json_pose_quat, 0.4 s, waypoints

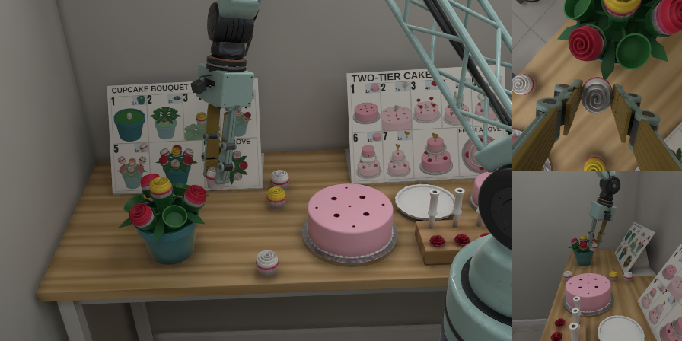R 571 -463 182, 17 24 -96, 57 -81 -11, 44. Base. Camera 404 745 930, 5 -85 -53, -100 -2 -7
{"arm": {"position": [0.571, -0.463, 0.182], "rotation": [0.093, -0.945, -0.291, -0.118], "gripper": 0.044}, "base": [0.000, 0.000, 0.000]}

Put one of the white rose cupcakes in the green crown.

{"arm": {"position": [0.640, -0.480, 0.202], "rotation": [0.135, -0.904, -0.364, -0.178], "gripper": 0.043}}
